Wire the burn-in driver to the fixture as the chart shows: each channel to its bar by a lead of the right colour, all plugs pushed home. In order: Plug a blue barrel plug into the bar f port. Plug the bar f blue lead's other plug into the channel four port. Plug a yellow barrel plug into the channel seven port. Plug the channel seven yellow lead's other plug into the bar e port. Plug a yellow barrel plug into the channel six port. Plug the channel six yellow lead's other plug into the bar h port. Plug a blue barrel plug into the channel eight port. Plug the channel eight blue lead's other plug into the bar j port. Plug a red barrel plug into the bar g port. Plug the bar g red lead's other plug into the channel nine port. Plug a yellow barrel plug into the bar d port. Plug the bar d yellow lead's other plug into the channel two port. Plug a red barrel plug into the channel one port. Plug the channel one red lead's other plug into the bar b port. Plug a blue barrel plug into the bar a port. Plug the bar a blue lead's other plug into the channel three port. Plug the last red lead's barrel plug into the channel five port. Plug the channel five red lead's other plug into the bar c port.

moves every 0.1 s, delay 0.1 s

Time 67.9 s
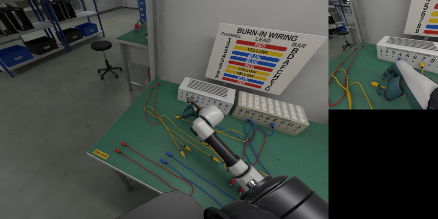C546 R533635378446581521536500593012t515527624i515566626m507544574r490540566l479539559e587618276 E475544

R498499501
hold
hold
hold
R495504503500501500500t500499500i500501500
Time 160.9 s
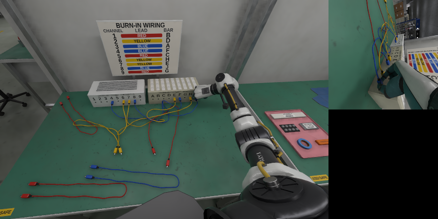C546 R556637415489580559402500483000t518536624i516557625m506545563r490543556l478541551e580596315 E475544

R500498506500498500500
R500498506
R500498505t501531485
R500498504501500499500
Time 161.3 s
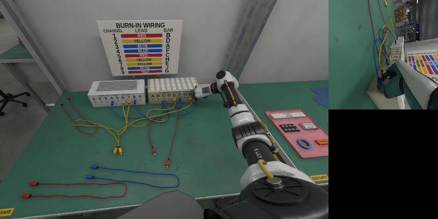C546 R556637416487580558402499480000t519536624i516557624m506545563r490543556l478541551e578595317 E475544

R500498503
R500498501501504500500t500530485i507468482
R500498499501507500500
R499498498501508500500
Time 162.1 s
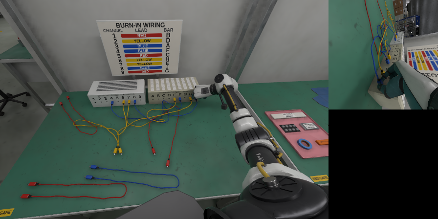C546 R556638415493580560401499489000t517536624i516557624m506545563r490543556l478541551e581598312 E475544

hold
hold
Rt501531485i507468481
Rt500516494i503483493
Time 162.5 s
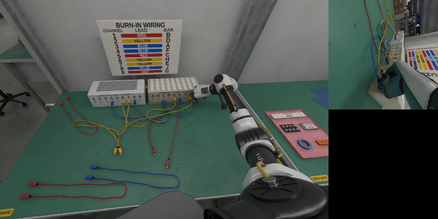C546 R556638415494580559401500490000t517536624i516557624m506545563r490543556l478541551e581598312 E475544

Rt501500500i500499500
Rt501498500i500502500
Rt501496500i500504500
Rt500497500
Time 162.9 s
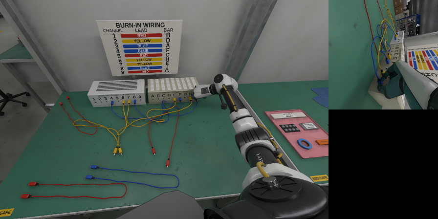C546 R556638415494580560401500490004t517534624i516560625m506545563r490543556l478541551e581598312 E475544

hold
hold
Rt500499500m500500502r500499501l500499501
Rt499499500i499501500m500501504r500499502l501499504
Rm500499506r500498506l500499503
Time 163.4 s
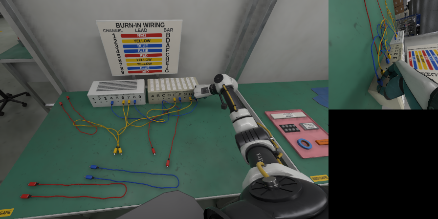C546 R556638415494580560401500490008t517531624i516562625m506545564r490542556l478541552e581598312 E475544

R499498497i499501500m500499503r500499504l501499505
Rt499499500m500498505r500497504l501499504
R500498498i500501500m500499505r500498503l501499504
Rm500500505r500499503l500500502
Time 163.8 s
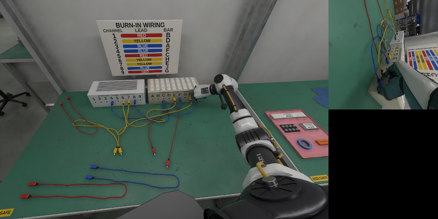C546 R556637415494580560401500490008t516530624i515564625m507543570r490539562l479539557e582598312 E475544

Rl500500502
R499497498t500497500i500502500l500500501
R500492495500498499500r500501501
R500486490499495499500r500501501
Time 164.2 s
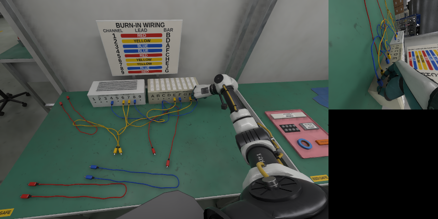C546 R556637414494580559401500489012t515528624i515565625m507544574r490539565l479539560e582598311 E475544

R499478482496493498500r500501501
R497474474493492498500
R490474463487493498500
R484479454482495499500
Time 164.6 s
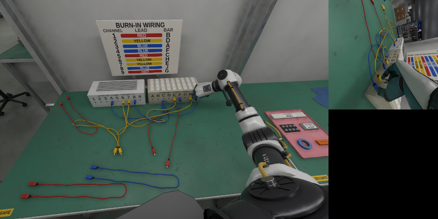C546 R555629405491585551402502480013t515527624i515566625m507544574r490540566l479539560e588595310 E475544

R478485450480497500500
R474490449479499500500
R472493448479500500500
R470495448478501500500
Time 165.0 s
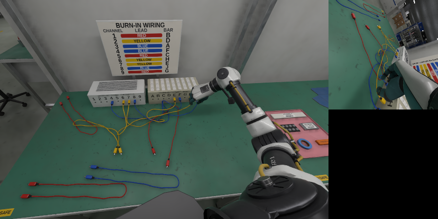C546 R546625385491596527403497478013t515527624i515566625m507544574r490540566l479539560e593594306 E475544

R470497448479501500500
R470499449479502500500
R470501448479503500500
R471501448479504499500
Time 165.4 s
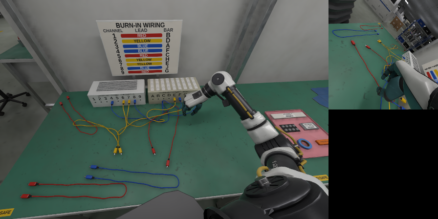C546 R534625364492600499402492482013t515527624i515566625m507544574r490540566l479539560e595596302 E475544

R472502448480505499500
R472503449479505499500
R473505450479507499500
R475506452479509498500
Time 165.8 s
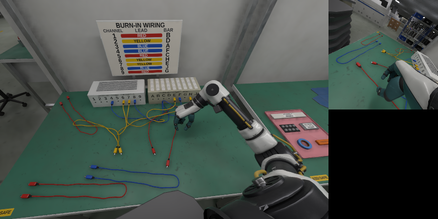C546 R524627343493596472401490492013t515527624i515566625m507544574r490540566l479539560e594601297 E475544

R477507454479511497500
R480509460479513496500
R484512469482514496500
R490514480486514496500
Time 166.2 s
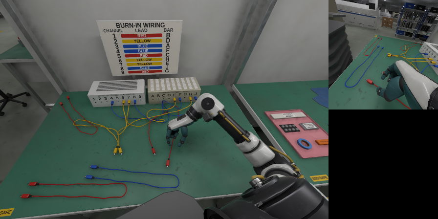C546 R516631325490584447401497513013t515527624i515566625m507544574r490540566l479539560e594607290 E475544

R495514490491511497500
R497511497495507498500
R498506499
R499502500500501500500
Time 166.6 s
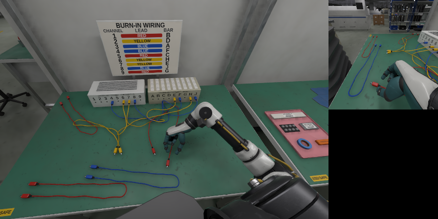C546 R515635323487581442402500522013t515527624i515566625m507544574r490540566l479539560e593610286 E475544

hold
hold
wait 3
R498499500
hold
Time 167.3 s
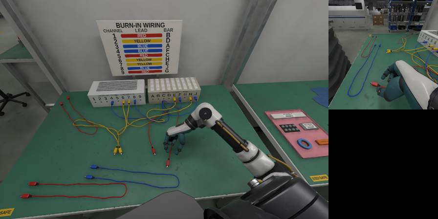C546 R515635324487581443402500522013t515527624i515566625m507544574r490540566l479539560e594610286 E475544

hold
hold
R496504494i500501500
R493510489
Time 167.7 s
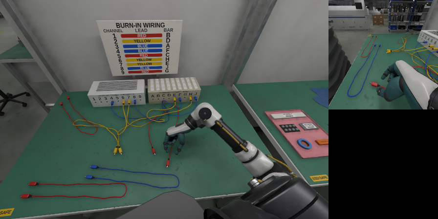C546 R515636323487581443402500522013t515527624i515566625m507544574r490540566l479539560e593610285 E475544

R491516485
R492518485
R493519488
R495518492
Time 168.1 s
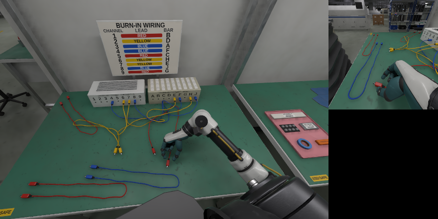C546 R512643318487581443402500522013t515527624i515567625m507544574r490540566l479539560e588617278 E475544

R497513496
R499509498
R499504499
hold
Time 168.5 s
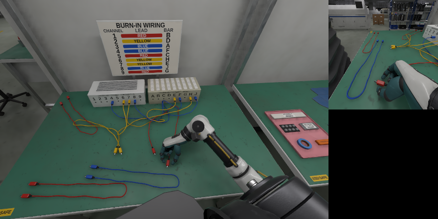C546 R511648317487581443402500522013t516527624i515567625m507544574r490540566l479539560e585619276 E475544

hold
Rt499503500i500497500
hold
Rt500508498i501493498m500500497r500500498l500500498
Rt500513496i501488496r500500497l501500497
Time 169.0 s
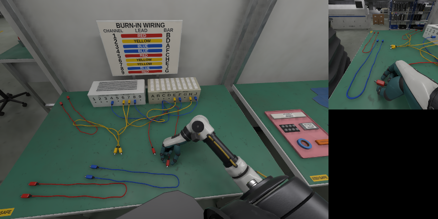C546 R511648317487581443402500522008t516530624i516563625m507544573r490540565l479539559e585619276 E475544

Rt500512497i501489497m500500497
Rt500506499i501495499m500500497r500500497l501501497
Ri501495499m500500497r500500497
Rt501507498i501493498m500500497l500500498
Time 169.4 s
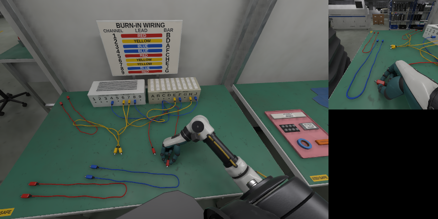C546 R511648317487581443402500522002t516535623i516559624m507544569r491540561l479540555e585619276 E475544

Rt501508498m500500497r499500497l500500498
Ri501492498m500500497l500500498
Rt500509498m500500497r500501497l500501498
Ri501491497m500500497r500501498l500501498
Rt501510497i502490497m500501498
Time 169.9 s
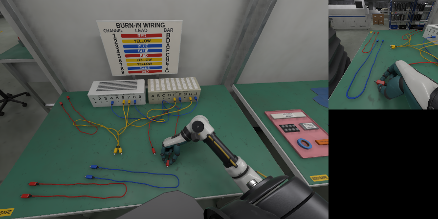C546 R511647317487581443402500522001t516535623i516559624m507544565r490541558l479540553e585619276 E475544

Rt501511497i502489497r500501499l500501499
hold
hold
R499494499501498500500t502518493i503483493r499502500
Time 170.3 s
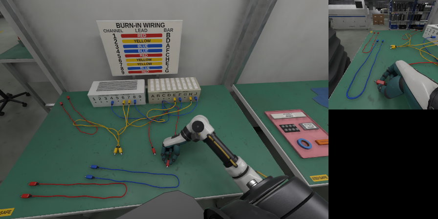C546 R511647317487581443402500522001t516535624i517558625m507545563r490542556l478542551e585619276 E475544

R499486499503495500500t502521491i503479490
R499474500506493500500t502523491i503478490r500501499
R499466503508493498500i500478490
R501462514508499492500t507521492i498478490
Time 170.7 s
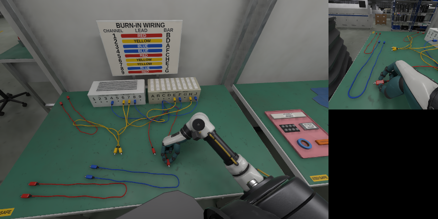C546 R512641317491584446401499515000t512537623i519558625m507545563r490543556l478542551e587617280 E475544

R502463525508508486500t509522491i504478490
R504470535507518484500
R505479538506525485500
R507486539505529487500
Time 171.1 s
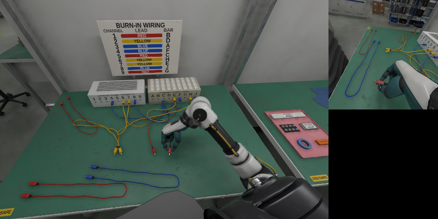C546 R513629328499590456405514530000t516536623i518558625m507545563r490543556l478542551e583615289 E475544

R508490538504531490500
R510493537504533492500
R511495536504534493500
R513495534504534494500
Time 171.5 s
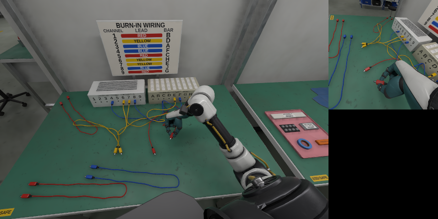C546 R517626344494592462429522567000t516536623i519558625m507545563r490543556l478542551e579616292 E475544

R514496533503534495500
R516497531503534496500
R516498530504535498500
R517498530505536499500
